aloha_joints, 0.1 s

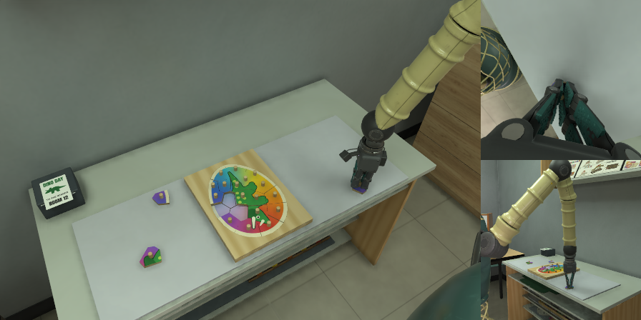R joints 162 34 -33 134 -57 -19 -11, 411 -523 36, 0 0 -100, 40 -92 0, 6. Torso joints 520. Camera 284 319 944, 39 -57 -72, -84 -55 -2
[2.819, 0.601, -0.572, 2.338, -0.996, -0.336, -0.201, 0.05, 0.520]

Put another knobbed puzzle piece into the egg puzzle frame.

[2.840, 0.601, -0.575, 2.341, -0.990, -0.353, -0.208, 0.06, 0.519]
